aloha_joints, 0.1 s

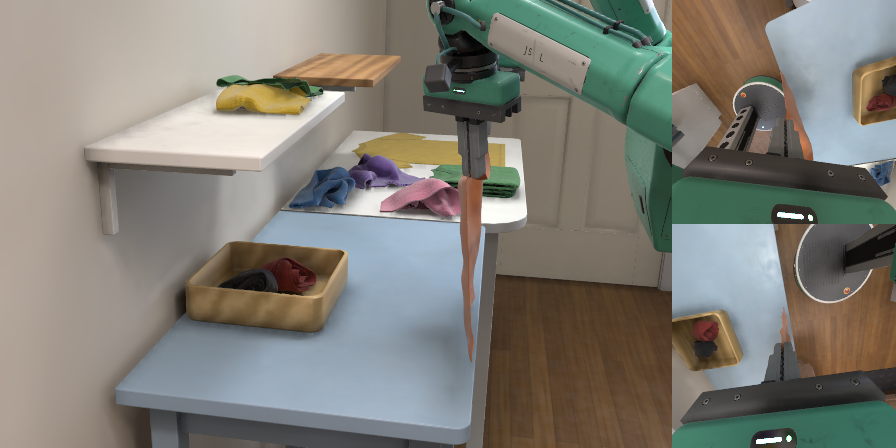R joints 150 -9 -118 92 -24 66 -20, 403 165 1095, 1 2 -100, -100 0 -1, 2. L joints 147 78 -121 115 122 -106 101, 406 405 1089, -9 -18 -98, 87 -50 1, 2. Torso joints 536. Base. Camera 376 1408 1328, 19 -93 -31, -98 -21 1
[2.562, 1.362, -2.106, 2.014, 2.136, -1.844, 1.767, 0.02, 2.621, -0.163, -2.052, 1.609, -0.423, 1.147, -0.342, 0.02, 0.536, 0.000, 0.000, 0.000]

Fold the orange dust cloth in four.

[2.549, 1.376, -2.114, 2.024, 2.109, -1.815, 1.753, 0.01, 2.604, -0.164, -2.049, 1.624, -0.466, 1.129, -0.316, 0.05, 0.536, 0.000, 0.000, 0.000]
